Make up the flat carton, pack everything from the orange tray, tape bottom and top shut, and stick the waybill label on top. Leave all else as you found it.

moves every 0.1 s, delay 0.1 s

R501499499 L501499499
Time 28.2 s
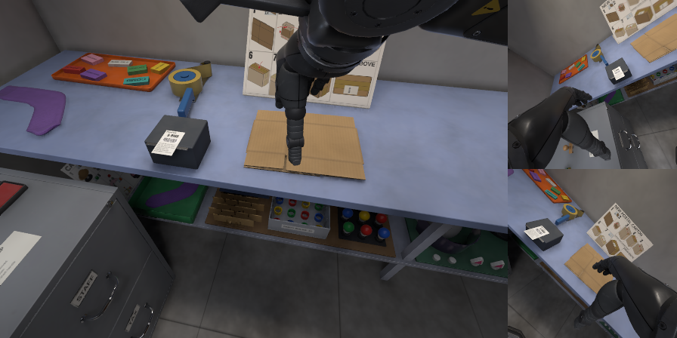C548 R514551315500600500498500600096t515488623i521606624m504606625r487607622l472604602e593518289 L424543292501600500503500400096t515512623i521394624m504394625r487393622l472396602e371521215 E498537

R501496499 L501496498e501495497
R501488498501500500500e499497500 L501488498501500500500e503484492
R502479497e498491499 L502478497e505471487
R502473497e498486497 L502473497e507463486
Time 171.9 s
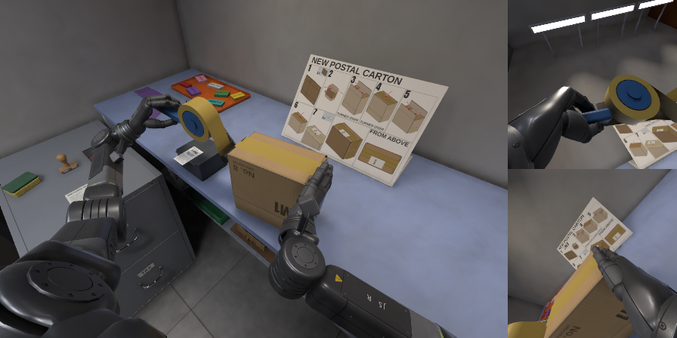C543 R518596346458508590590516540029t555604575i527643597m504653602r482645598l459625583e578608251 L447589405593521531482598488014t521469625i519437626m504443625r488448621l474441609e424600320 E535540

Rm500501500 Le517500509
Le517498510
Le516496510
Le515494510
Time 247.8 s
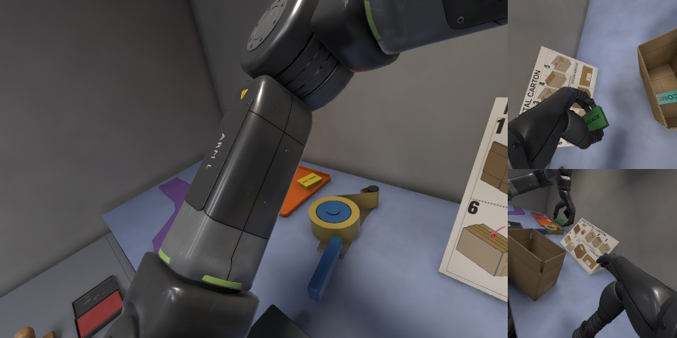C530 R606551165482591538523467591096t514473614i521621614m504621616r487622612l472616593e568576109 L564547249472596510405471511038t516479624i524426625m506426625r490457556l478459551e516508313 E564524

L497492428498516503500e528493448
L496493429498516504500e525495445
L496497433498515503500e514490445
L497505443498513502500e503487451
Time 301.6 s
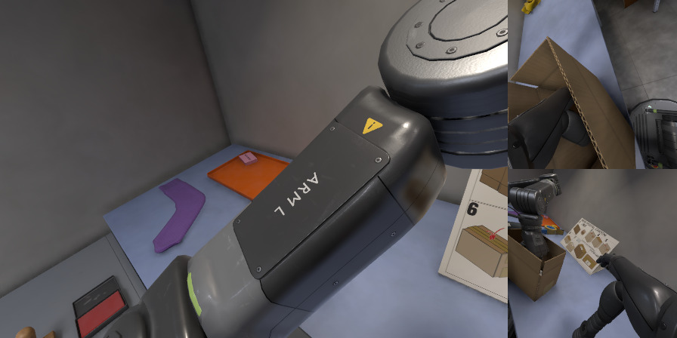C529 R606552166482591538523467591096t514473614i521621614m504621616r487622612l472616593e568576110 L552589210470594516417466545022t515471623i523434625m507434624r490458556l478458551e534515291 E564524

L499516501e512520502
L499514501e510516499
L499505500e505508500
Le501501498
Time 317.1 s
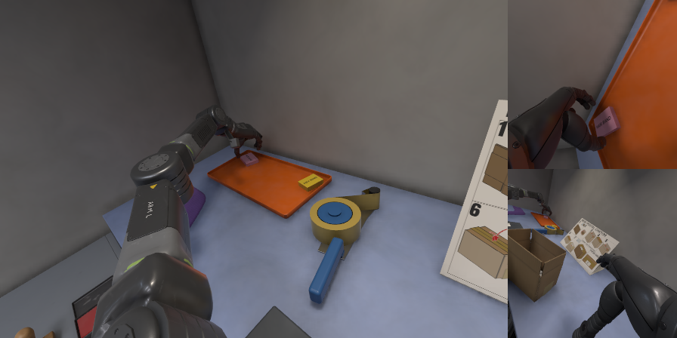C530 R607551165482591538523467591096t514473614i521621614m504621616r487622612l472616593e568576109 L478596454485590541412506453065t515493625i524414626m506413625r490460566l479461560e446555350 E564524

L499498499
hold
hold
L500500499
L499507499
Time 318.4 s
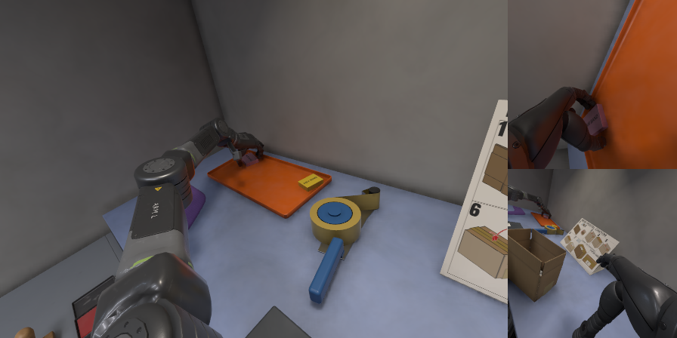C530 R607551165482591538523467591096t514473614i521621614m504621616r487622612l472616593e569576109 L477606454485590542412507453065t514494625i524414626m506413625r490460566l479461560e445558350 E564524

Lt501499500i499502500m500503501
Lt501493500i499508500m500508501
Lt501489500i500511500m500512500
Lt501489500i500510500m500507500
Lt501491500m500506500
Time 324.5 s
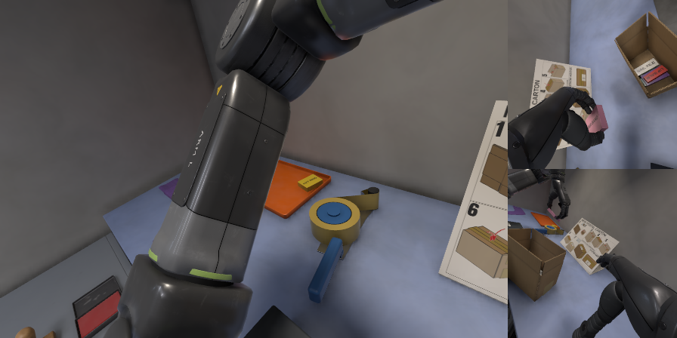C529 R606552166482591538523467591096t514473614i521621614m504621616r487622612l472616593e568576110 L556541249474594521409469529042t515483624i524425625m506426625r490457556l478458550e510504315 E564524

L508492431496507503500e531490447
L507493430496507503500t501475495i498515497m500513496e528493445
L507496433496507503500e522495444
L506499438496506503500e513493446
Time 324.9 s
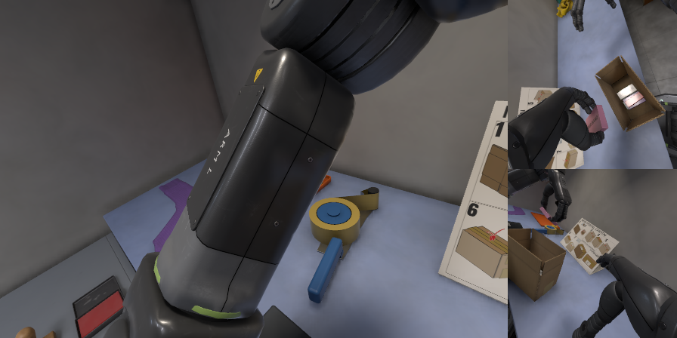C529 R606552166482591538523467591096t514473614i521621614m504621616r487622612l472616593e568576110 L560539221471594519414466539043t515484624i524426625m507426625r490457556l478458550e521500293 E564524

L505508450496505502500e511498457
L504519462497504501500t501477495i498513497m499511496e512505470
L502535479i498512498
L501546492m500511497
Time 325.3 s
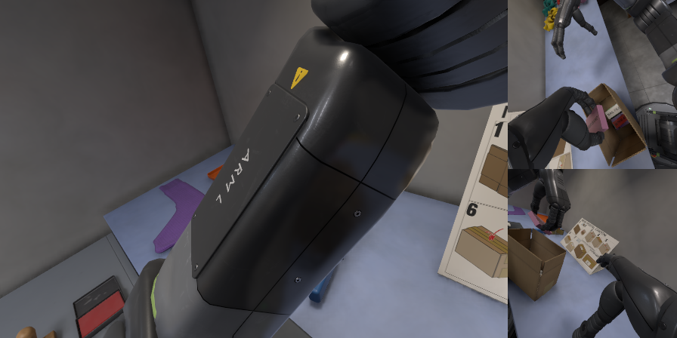C529 R606552166482591538523467591096t514473614i521621614m504621616r487622612l472616593e568576110 L562547204470594517418465545043t515484624i524426625m506427625r490457556l478458550e526502281 E564524

L499552500t501475495i498513498e512514505
L498553501i498514497m500512496e511513504
L498552501e515518504
L498551500t501477495e516519501
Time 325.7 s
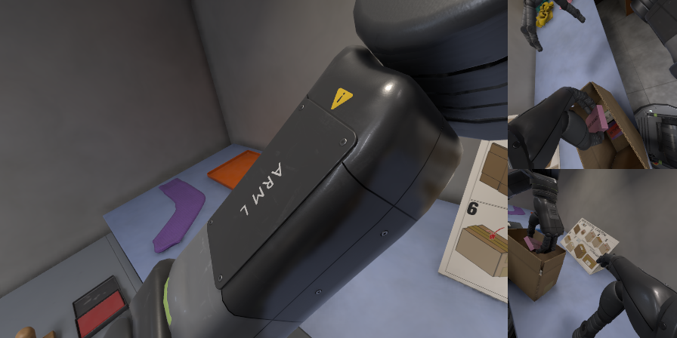C529 R606551166482591538523467591096t514473614i521621614m504621616r487622612l472616593e568576110 L562566204470594517418465545043t515484624i524425626m506426625r490457556l478458550e531507283 E564524

L499546500i499513497m500511496
L499540501e514519499
L499532501e516524502
L499524501e515524502
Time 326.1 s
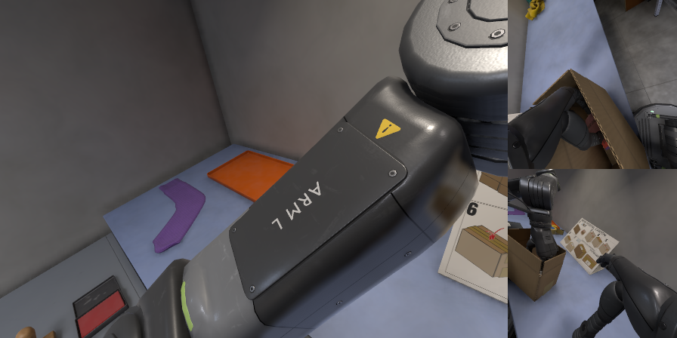C529 R606552166482591538523467591096t514473614i521621614m504621616r487622612l472616593e568576110 L562584204470594517418465545043t515484624i524426625m507426625r490457556l478458550e537516284 E564524

L499513501e510517501
Le504507499
L498499500
L498499500
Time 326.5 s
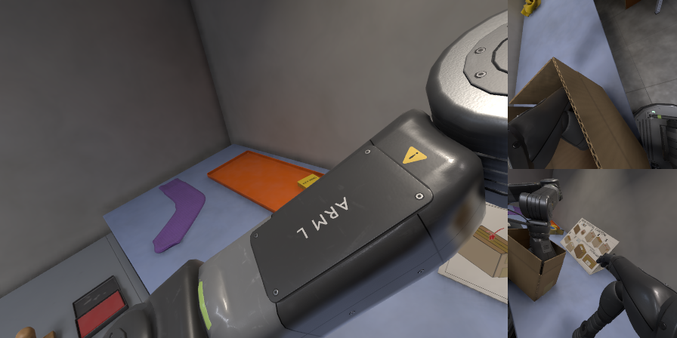C529 R606551166482591538523467591096t514473614i521621614m504621616r487622612l472616593e568576110 L561589204470594517418466545043t515484624i524426625m507426625r490457556l478458550e539520284 E564524

hold
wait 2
L498499502
hold
hold
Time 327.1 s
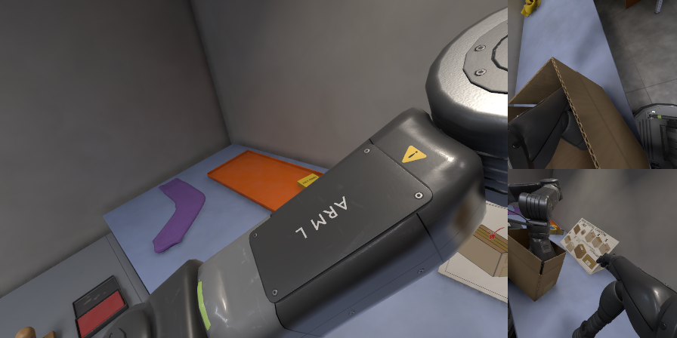C529 R606551166482591538523467591096t514473614i521621614m504621616r487622612l472616593e568576110 L561589204470594517418466545043t515484624i524426625m507426625r490457556l478458550e539520285 E564524

hold
L499504500
L499508500t501482497i498510498m500509497e506510498
Lt500494499i499503499m500503499
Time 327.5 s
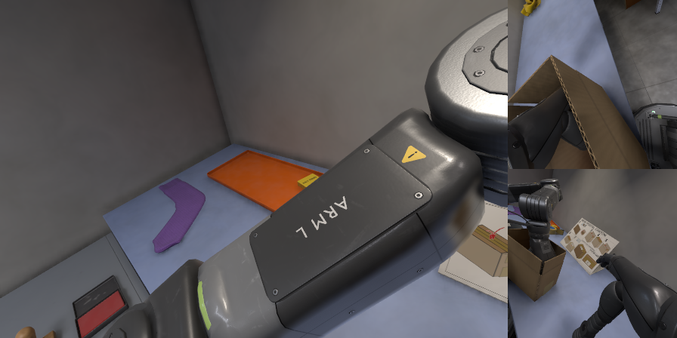C529 R606551166482591538523467591096t514473614i521621614m504621616r487622612l472616593e568576110 L561591204470594517418466545043t515484624i524426625m507426625r490457556l478458550e540521285 E564524

Lt500501500i500499500m500499500
Li500499500m500498500
L499500501t500501500i500498500m500497500
Lt500502500i500498500m500497500
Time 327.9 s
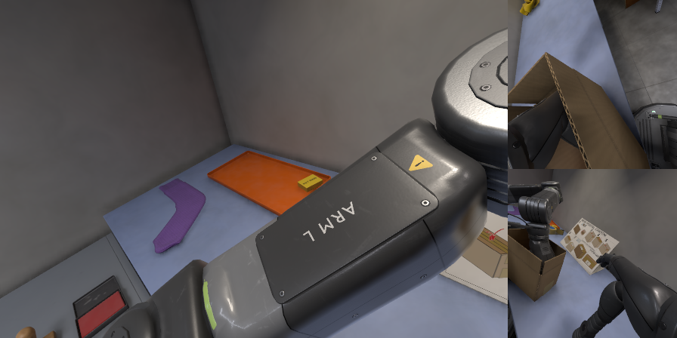C529 R606552166482591538523467591096t514473614i521621614m504621616r487622612l472616593e568577110 L562592204470594517418466545047t515486624i524423626m507425625r490457556l478458550e540522285 E564524

Lt500505500i500494500m500493501r500501501l500501501
Lt500505500i500493500m500492501r500501502l501503503
Lt500503500r500502506l500501504
Li500498500m500498500r500501504l500501503
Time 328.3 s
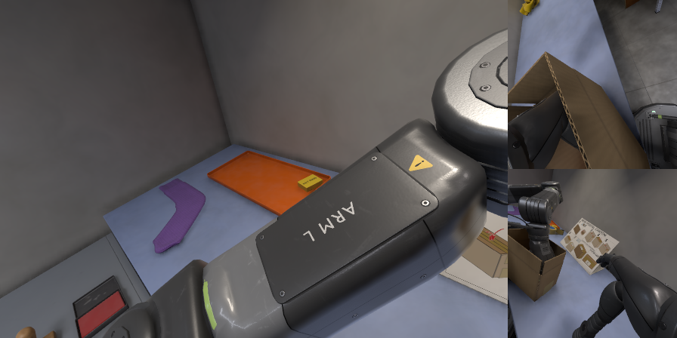C529 R606552166482591538523467591096t514473614i521621614m504621616r487622612l472616593e568577110 L562592204470594517418466545059t515491624i524416626m507416626r490458559l478460553e540522285 E564524

L498497501t500499500r500503504l501501505
L498485501t500499500r500502504
L499470500l501500504
L499456500l500500502
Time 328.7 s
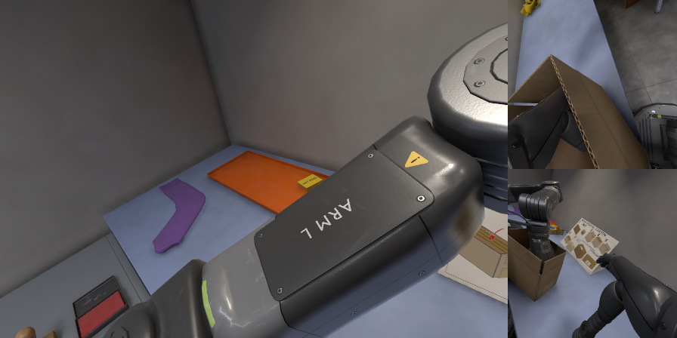C529 R606552166482591538523467591096t514473614i521621614m504621616r487622612l472616593e568576110 L561586204470594517418466545059t515490624i524416626m507416626r490461564l479461558e539521285 E564524

L499450500r500499501e489481497
L498444501r500499501e480468493
L498441501r500499501e473461490
L498438500e474465488
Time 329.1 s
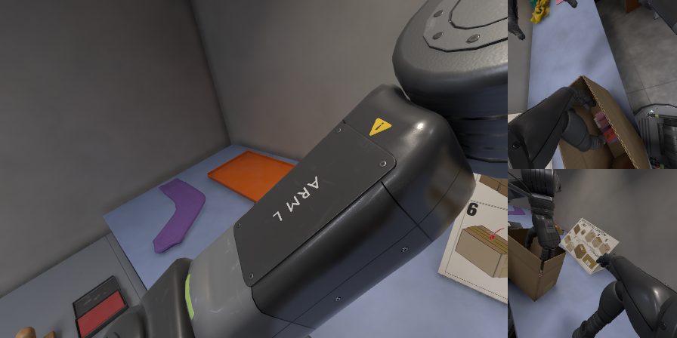C529 R606552166482591538523467591096t514473614i521621614m504621616r487622612l472616593e568576110 L561565204470594517418466545059t515490624i524416626m507416626r490460565l479461559e531509284 E564524

L498440501e476471487
L499446507500499500500e479478492
L500454516500498499500t500503500i500498500m500497500e483484501
L502469533500496499500t500505500i500495500m500494500e487492518
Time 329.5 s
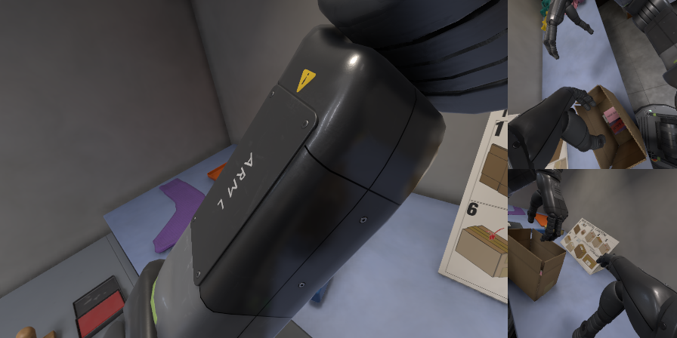C529 R606552166482591538523467591096t514473614i521621614m504621616r487622612l472616593e568576110 L562542208471594516416466544062t515492624i524415626m507415626r490460566l479461559e523499282 E564524

L503483549500494498500t500505500e486496534
L504497563500492497500e484501548
L504504570500491496500e481505554
L504507573500490496500e479509554
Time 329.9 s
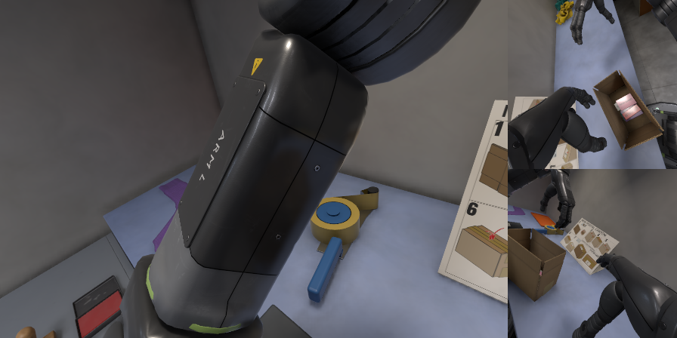C529 R606552166482591538523467591096t514473614i521621614m504621616r487622612l472616593e568577110 L564541233473596512411470534069t515495624i524411626m507410626r490460566l479461559e516499301 E564524

L503508573500490497500e476512550
L502509573501490497500e474514547
L500510572501491497500e472517545
L498511572501491496500e469519543
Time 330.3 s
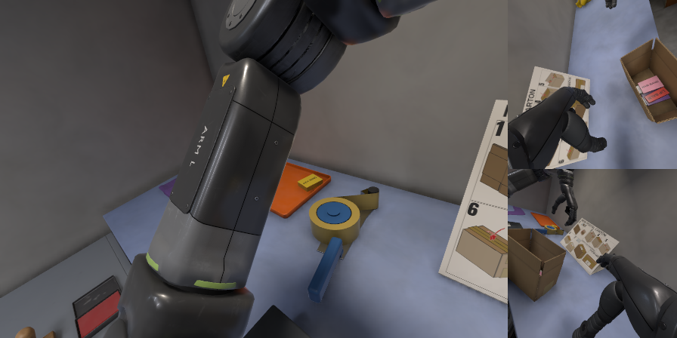C529 R606552166482591538523467591096t514473614i521621614m504621616r487622612l472616593e568576110 L566545262476597509406475521070t515495624i524411626m507410626r490460566l479461559e505505321 E564524

L496512572500490496500e467521540
L494514571500490496500e466523537
L492515571501490496500e465525533
L490517571501490497500e463527530
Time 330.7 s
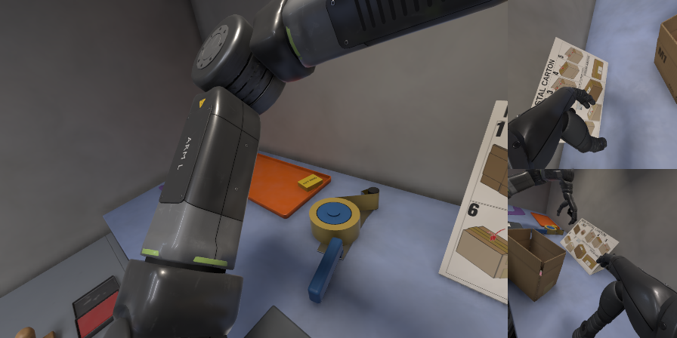C529 R607552166482591538523467591096t514473614i521621614m504621616r487622612l472616593e568577110 L565550287480598506403479509070t515495624i524411626m507410626r490460566l479461559e491514337 E564524

L488517570501491497500e462529527
L485518569500491496500e461530524
L483519568500490496500e460530520
L481520567501490496500e461531516
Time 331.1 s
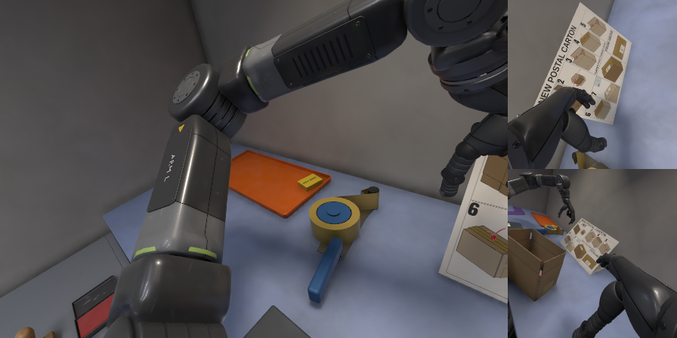C530 R607551165482591538523467591096t514473614i521621614m504621616r487622612l472616593e568577109 L560558315484599503401484496070t515495624i524411626m507410626r490460566l479461559e475527347 E564524

L479520567501490497500e462533513
L477520567501491497500e462531509
L475519567500491497500e463530506
L472519565500491496500e465527502
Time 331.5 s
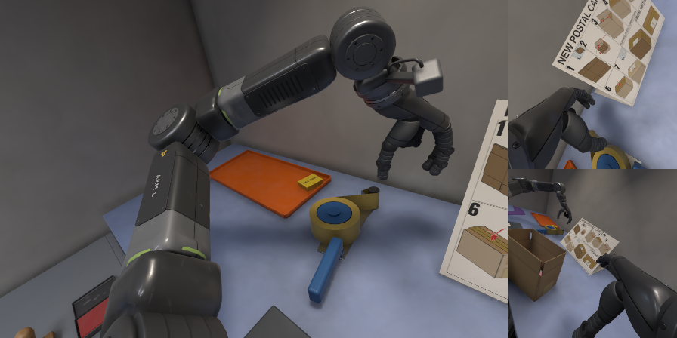C530 R607552165482591538523467591096t514473614i521621614m504621616r487622612l472616593e568577109 L550567346489599501402489482070t515495624i524411626m507410626r490460566l479461559e460540351 E564524

L471519564501490496500
L469520563501490496500
L468519563501490497500
L466519562500491497500
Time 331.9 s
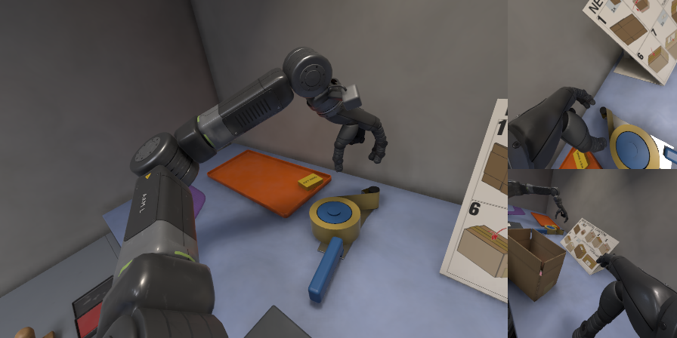C530 R607551165482591538523467591096t514473614i521621614m504621616r487622612l472616593e568576109 L540574368493600501405494470070t515495624i524411626m507410626r490460566l479461559e447550350 E564524

L465519561500491497500
L465520561501491496500
L467519558501491496500
L474520546501493497500
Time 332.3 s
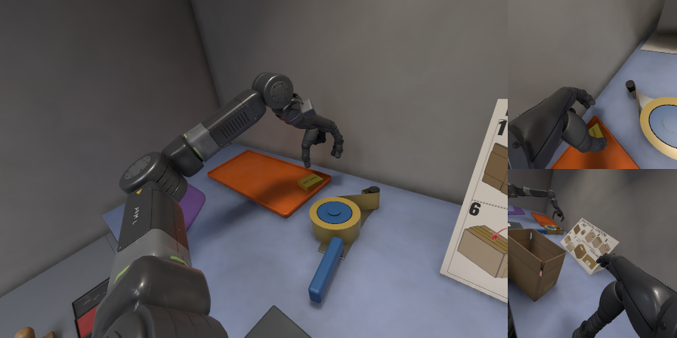C530 R607551165482591538523467591096t514473614i521621614m504621616r487622612l472616593e568576109 L527582393498600500409498458070t515495624i524411626m507410626r490460566l479461559e440556348 E564524

L482520531501495498500
L491514515
hold
hold
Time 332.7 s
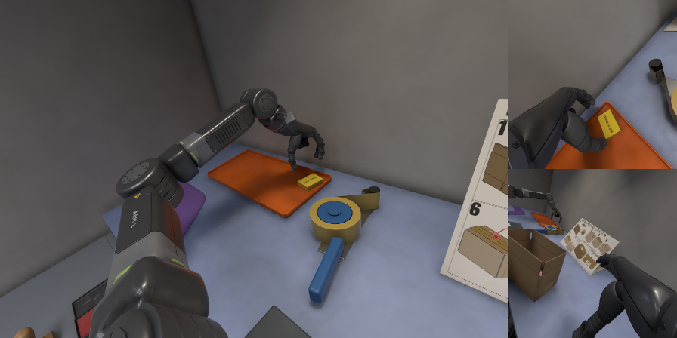C530 R607551165482591538523467591096t514473614i521621614m504621616r487622612l472616593e568576109 L522588402500600500411500454070t515495624i524411626m507410626r490460566l479461559e438558348 E564524

hold
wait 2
L500498498
hold
hold
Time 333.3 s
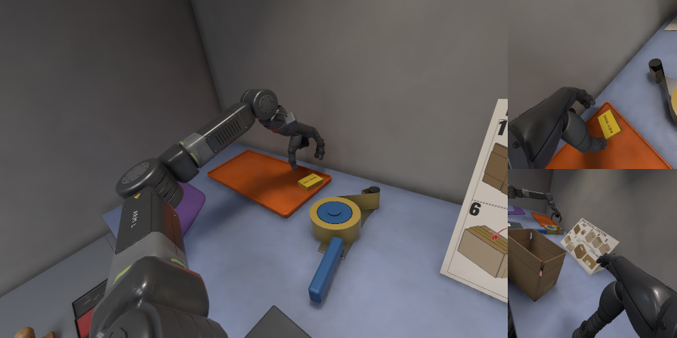C530 R607551165482591538523467591096t514473614i521621614m504621616r487622612l472616593e568576109 L523588401500600501411500454070t515495624i524411626m507410626r490460566l479461559e438558348 E564524

hold
L501513498499499500500
L502526497
L501531497
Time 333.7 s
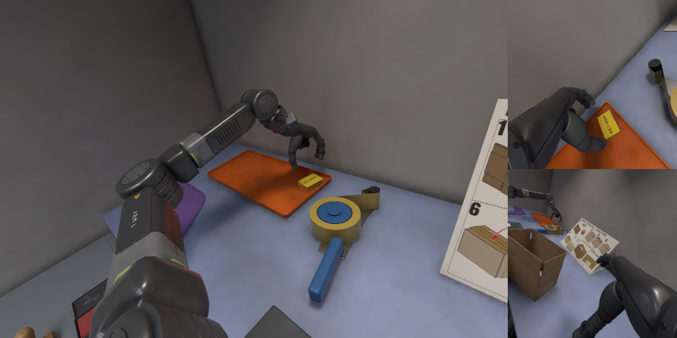C530 R607551165482591538523467591096t514473614i521621614m504621616r487622612l472616593e568576109 L523593401500600500411500454070t515495624i524411626m507410626r490460566l479461559e438558348 E564524

L500525498
L500519499
L499514499
L499512499
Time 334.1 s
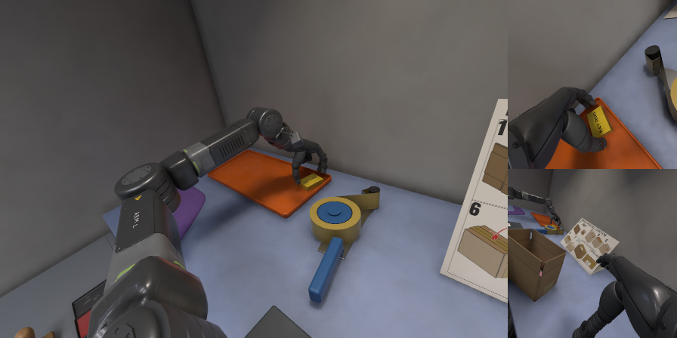C530 R607551165482591538523467591096t514473614i521621614m504621616r487622612l472616593e568576109 L523602400500600500411500454070t515495624i524411626m507410626r490460566l479461559e437559347 E564524

L499511499
hold
hold
hold
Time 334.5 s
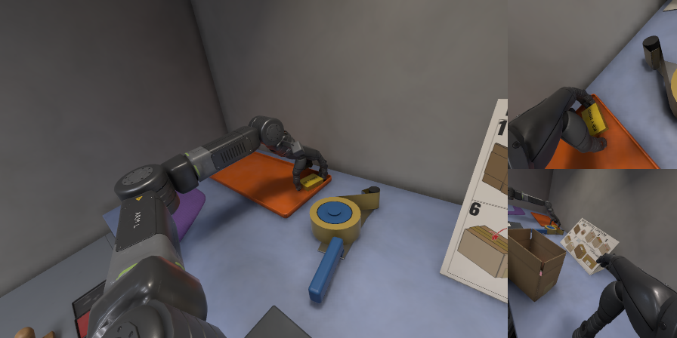C530 R607551165482591538523467591096t514473614i521621614m504621616r487622612l472616593e568576109 L523605400500600500411500454070t515495624i524411626m507410626r490460566l479461559e436560347 E564524

L500499500t500493500i500505500m500506500
Lt500489500i500511500m500511500
Lt500495500i499502500m500502499
Lt501486499i499505500m500506499r500500498l500499498
Lt502474496i499511499m499511498r500500497l501500497
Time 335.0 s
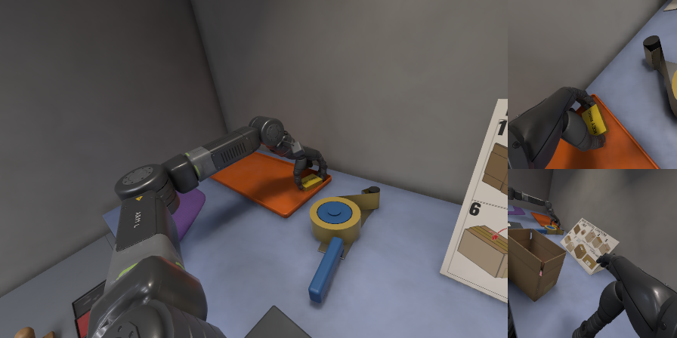C530 R607551165482591538523467591096t514473614i521621614m504621616r487622612l472616593e568576109 L523605400500600500411500454057t515488624i524416626m507416625r490460565l478461559e437560347 E564524

Lt502469494i499516498m499515497r500500497l501499497
Lr500500497l501499498
Lt502468492i499518497m500517496r500500497l500500498
Lr500500497l500500498
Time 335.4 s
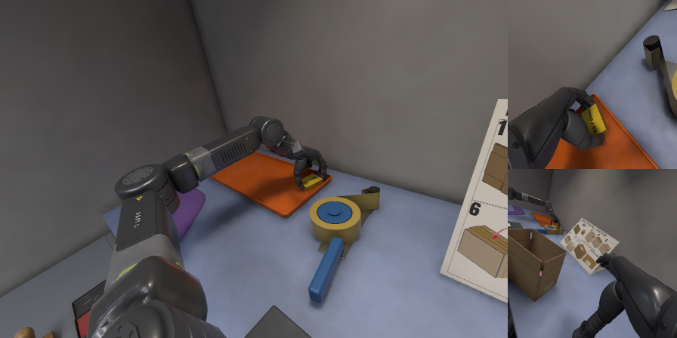C530 R607551165482591538523467591096t514473614i521621614m504621616r487622612l472616593e568576109 L523605400500600500411500454054t515486624i524418625m507417625r490460561l479460555e437560347 E564524

Li499517498r500500497l500500498
hold
L499495499r500499498l500499498
L499477499t502470493r500499498l500499498
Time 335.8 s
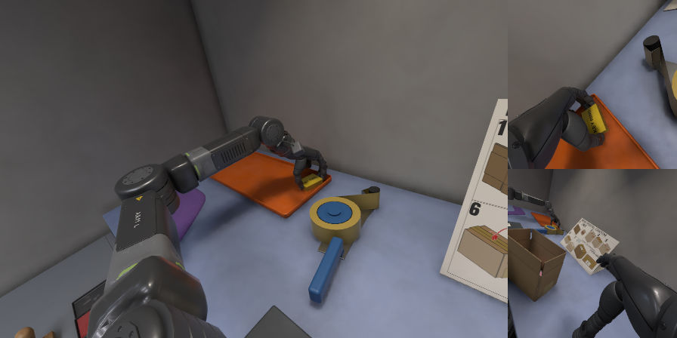C530 R607551165482591538523467591096t514473614i521621614m504621616r487622612l472616593e568576109 L523604400500600499411500454054t515486624i524418625m507417625r490459558l479459553e436560347 E564524

L500459498t502471494i499516498m499515497
L504451490500501501500t502472494i499515498r499499499l500499499
L509455480500503502500t502473494m499514497l500499499
L515462467500505502500t502474495i499514498r500499499
